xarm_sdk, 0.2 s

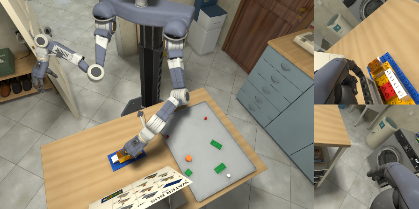R 471 -400 1041, 0 0 -100, 100 0 0, 96, tips 15 -12 123, 21 106 124, 4 106 125, -13 107 122, -28 104 102. L 632 205 957, 0 0 -100, -76 65 0, 38, tips 15 -11 117, 15 -83 118, 7 -45 63, -10 -43 56, -22 -42 51. Base. Camera 912 404 1845, -55 -18 -82, -36 93 4
right.set_servo_cartesian([470.7, -400.2, 1041.0, -179.8, 0.1, 90.0])
right.set_gripper_position(850)
right.move_thumb(15.0, -12.0, 123.1)
right.move_index(21.1, 105.6, 124.2)
right.move_middle(4.0, 106.3, 125.3)
right.move_ring(-12.5, 106.7, 121.6)
right.move_little(-28.1, 104.4, 102.2)
left.set_servo_cartesian([631.9, 205.0, 956.7, 179.8, 0.2, -130.3])
left.set_gripper_position(336)
left.move_thumb(15.0, -11.3, 116.6)
left.move_index(15.1, -83.1, 118.1)
left.move_middle(6.6, -45.2, 62.7)
left.move_ring(-10.1, -42.6, 55.9)
left.move_little(-21.8, -41.8, 51.2)
base.move(0.0, 0.0, 0.0)

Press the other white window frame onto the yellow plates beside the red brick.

right.set_servo_cartesian([470.6, -400.2, 1041.1, -179.8, 0.0, 90.0])
left.set_servo_cartesian([636.7, 202.6, 947.9, 180.1, 0.3, -131.3])
left.set_gripper_position(199)
left.move_thumb(17.3, -39.2, 109.8)
left.move_index(18.7, -53.8, 109.9)
left.move_middle(6.6, -44.5, 62.4)
left.move_ring(-10.5, -42.1, 56.4)
left.move_little(-21.1, -41.0, 51.8)
base.move(0.0, 0.1, 0.0)
